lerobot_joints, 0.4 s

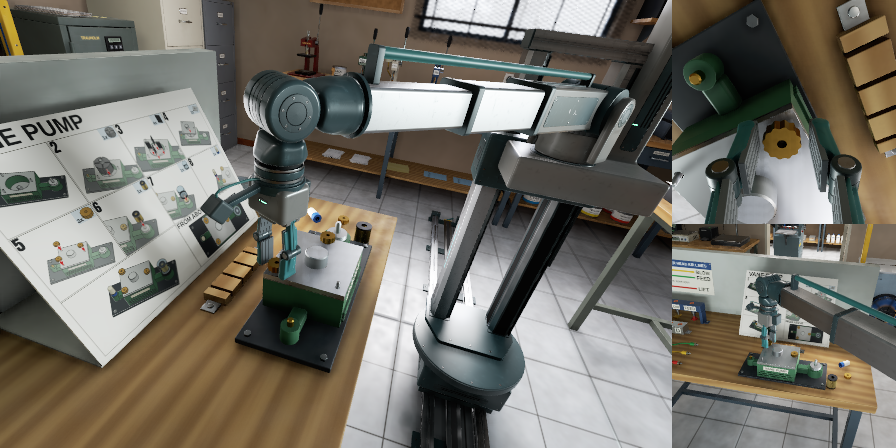R joints 40 91 198 198 0 -91 -16, 703 -551 93, 0 0 -100, -41 -91 0, 36. Torso joints 676. Base. Camera 1087 -390 411, -85 -17 -51, -26 96 12
{"j1.pos": 40.1, "j2.pos": 90.9, "j3.pos": 197.5, "j4.pos": 197.5, "j5.pos": -0.1, "j6.pos": -91.2, "j7.pos": -16.0, "grip.pos": 37, "t1.pos": 676.1, "forward.pos": 0.0, "left.pos": 0.0, "turn_left.pos": 0.0}

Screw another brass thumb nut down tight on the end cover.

{"j1.pos": 40.1, "j2.pos": 90.9, "j3.pos": 197.5, "j4.pos": 197.5, "j5.pos": -0.1, "j6.pos": -91.2, "j7.pos": -16.4, "grip.pos": 0, "t1.pos": 676.1, "forward.pos": 0.2, "left.pos": 0.0, "turn_left.pos": 0.0}
